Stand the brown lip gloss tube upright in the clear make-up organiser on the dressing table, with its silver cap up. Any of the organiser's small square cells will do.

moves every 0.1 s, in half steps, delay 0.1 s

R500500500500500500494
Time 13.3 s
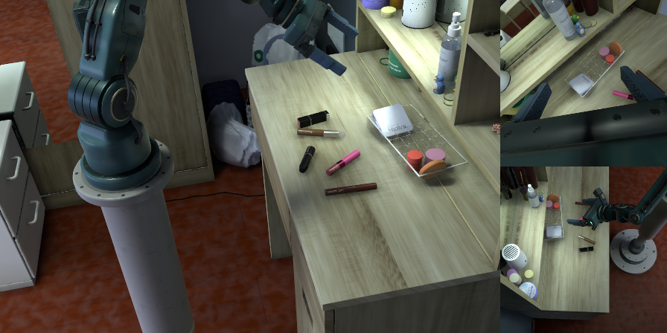C540 R537654517579558481468513406110

R500504500500500504500
R499510503502498508487
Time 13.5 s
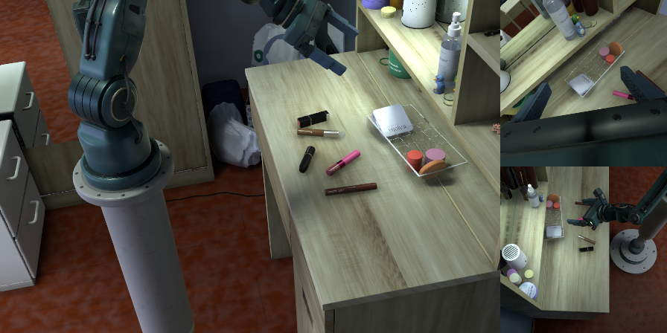C540 R537654517579558481468513406110

R498520505504498519500
R496532509505496529484
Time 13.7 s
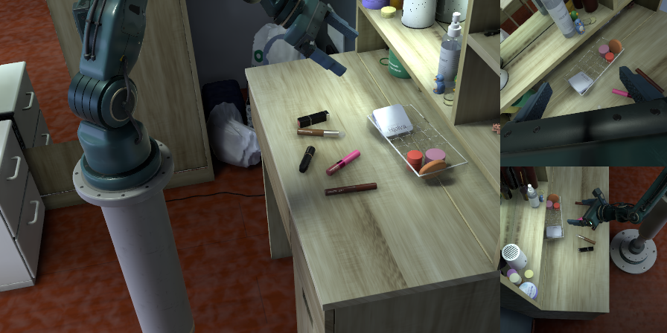C540 R537655517578560482468513406107

R496538509507496537500
R493542508508494539493
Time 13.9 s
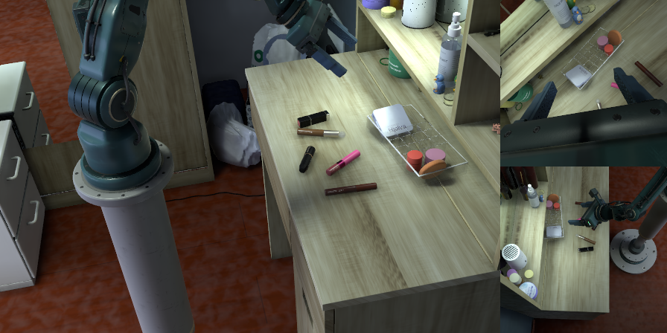C540 R536659518570570484468511406091

R493540508508494539500
R491540508508494539494
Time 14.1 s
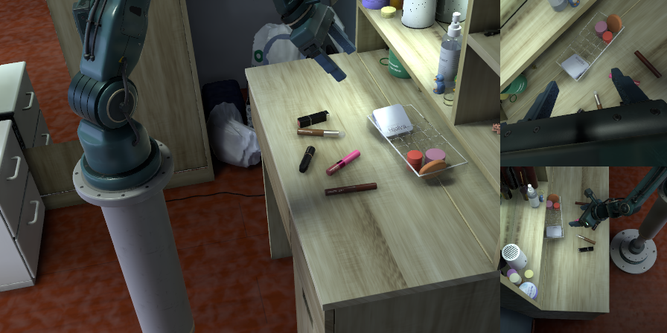C540 R536663519561578487468509406084

R491540508508494539500
R491540508508494539494
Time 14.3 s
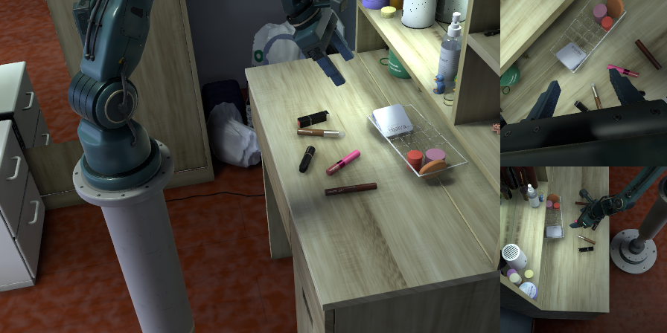C540 R535667520550586491469508405078

R491540508508496539500
R488538507508496539493
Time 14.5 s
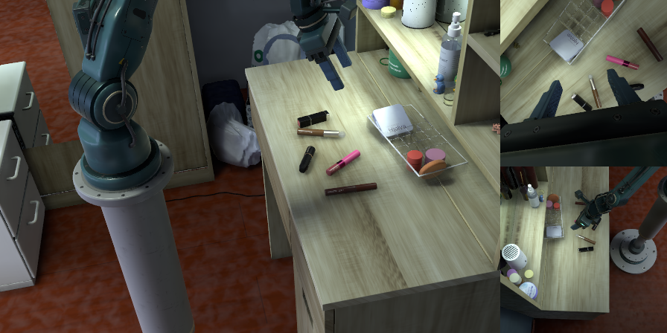C540 R534671521539592494470506405072

R487538505508494539500
R487536505508494539494
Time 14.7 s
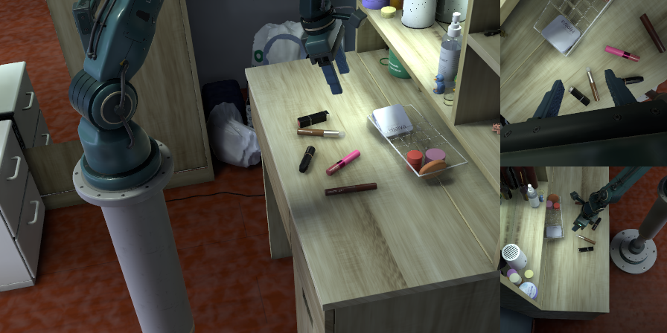C540 R533673521530595496470505405065

R487536505508494539500
R485534506508496539493
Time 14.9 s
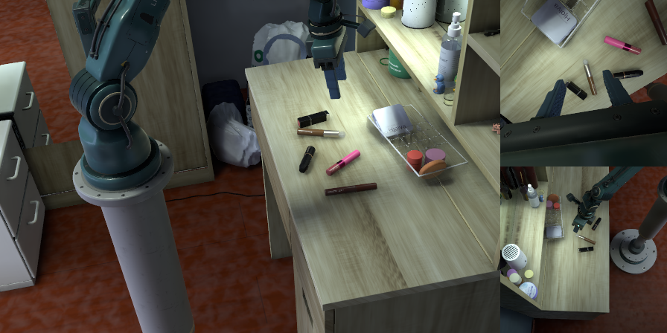C540 R532678522514599500472504404059

R485536506508494539500
R485534506508494539494
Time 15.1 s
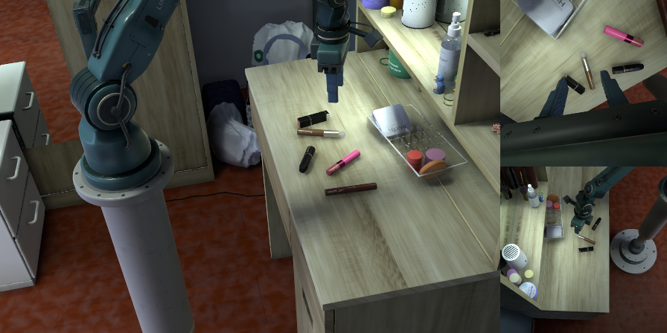C540 R530680522504600502473503404052

R484534504508494539500
R484532504508496539500
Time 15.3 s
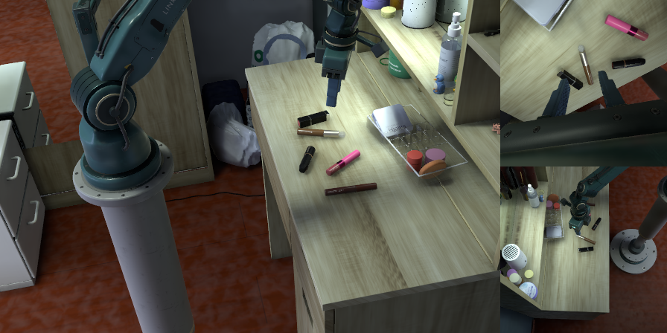C540 R529684523488599505475502403046

R484532504508496539500
R484530504508496539500
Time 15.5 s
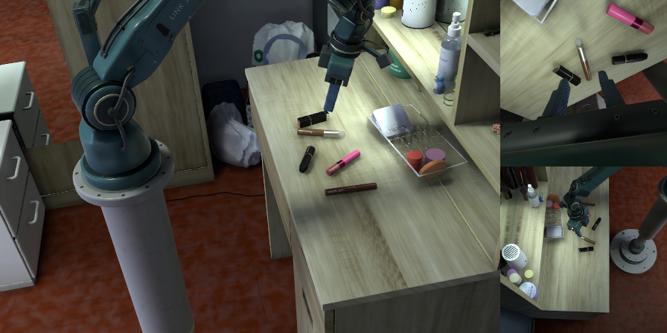C540 R527687523475597507476501403046

R486526503506496531500
R491518500504496523500
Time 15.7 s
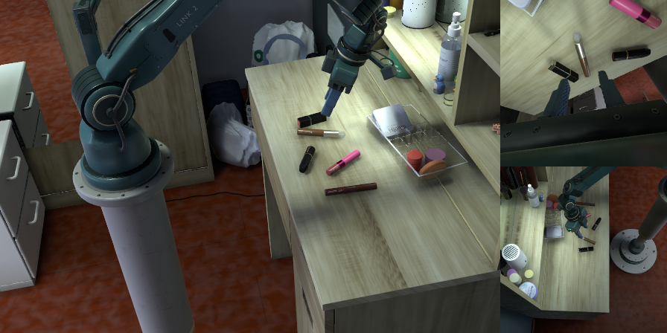C540 R526690524463592509477500403046

R495510498502498512500
R497504499
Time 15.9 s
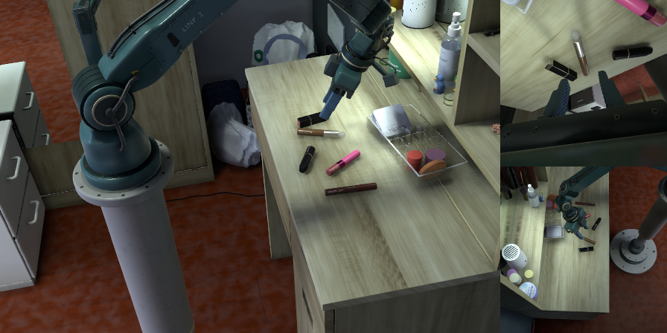C540 R525692524457590509479500402046

hold
hold
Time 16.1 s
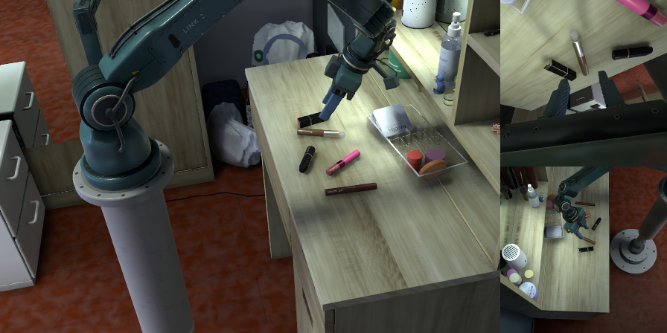C540 R525692524456589510479500402046

R495518503500500500490
R490538503500502500500
R486556503
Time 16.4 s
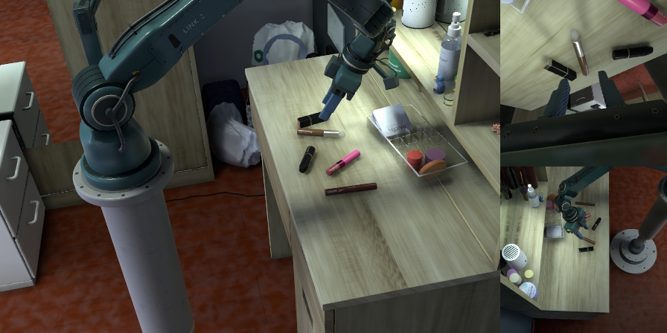C540 R524693524456589510479500402046

R486558503
R486552503
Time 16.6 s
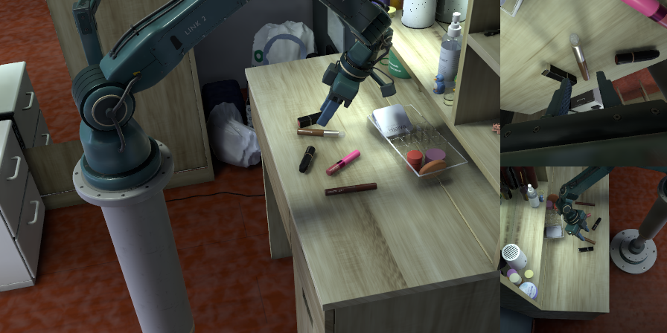C540 R523698524456589510478500403036

R490542503
R494528501
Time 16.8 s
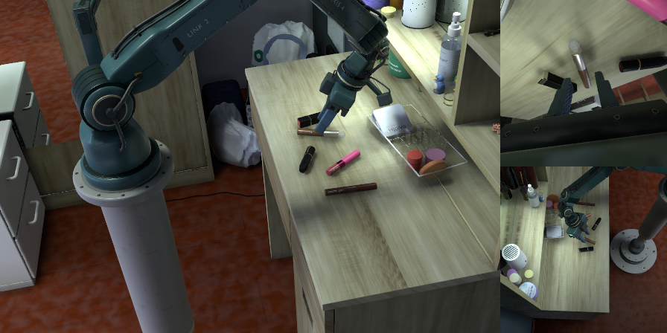C540 R522704525456589510478500402036

R497518502
R497508499
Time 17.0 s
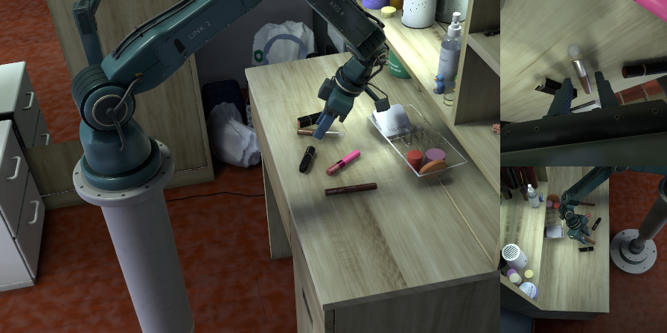C540 R521707525456589510478500403036

hold
hold
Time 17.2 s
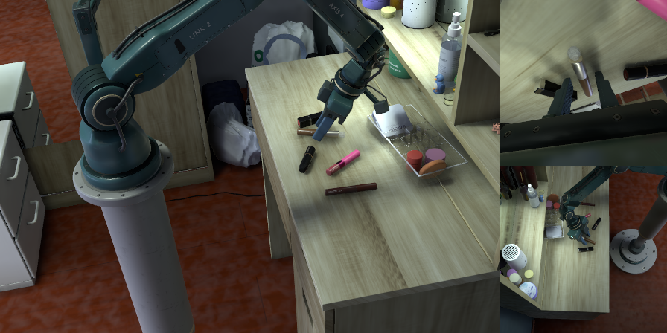C540 R521708525456589510478500403036

R501500502500500500464
hold
hold
